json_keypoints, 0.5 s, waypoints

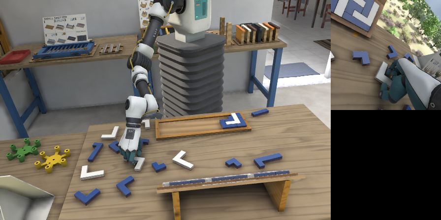R 417 -646 829, 0 0 -100, 65 -76 0, 16, tips 18 25 106, 17 69 108, 7 44 74, -10 40 66, -22 39 59. Base. Camera 1164 -944 1536, -73 44 -52, 56 83 -8
{"arm": {"points": [417.0, -646.8, 948.6, 405.7, -632.7, 828.7, 429.0, -659.8, 828.6], "thumb": [17.6, 25.4, 105.9], "index": [17.1, 68.5, 107.5], "middle": [6.6, 43.7, 74.3], "ring": [-10.0, 40.4, 66.1], "little": [-21.7, 38.9, 59.4]}, "base": [0.0, 0.0, 0.000]}

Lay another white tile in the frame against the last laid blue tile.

{"arm": {"points": [417.0, -645.8, 946.0, 408.2, -634.6, 826.0, 426.6, -656.2, 826.0], "thumb": [17.6, 30.4, 105.9], "index": [18.1, 63.6, 107.6], "middle": [6.6, 43.7, 74.4], "ring": [-10.1, 40.5, 65.5], "little": [-21.4, 38.8, 59.5]}}
